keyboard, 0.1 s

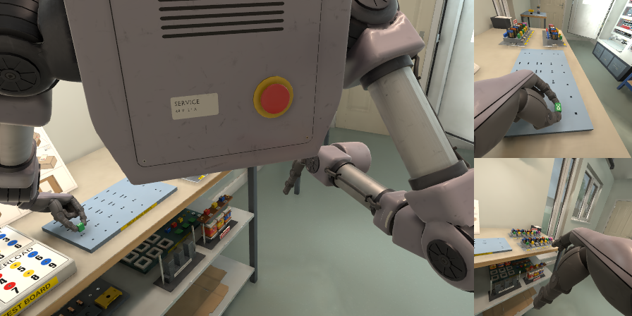R 107 444 823, -49 81 33, -8 -42 91, 96, tips 15 -12 123, 26 105 124, 5 106 125, -16 106 122, -40 102 103. L -479 609 838, 55 79 -27, -31 -11 -94, 5, tips 14 -33 124, 22 -60 126, 5 -45 63, -12 -43 56, -28 -40 51. Base. Camera 655, -1 44 90, 100 3 0

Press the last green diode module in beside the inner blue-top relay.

L> x5
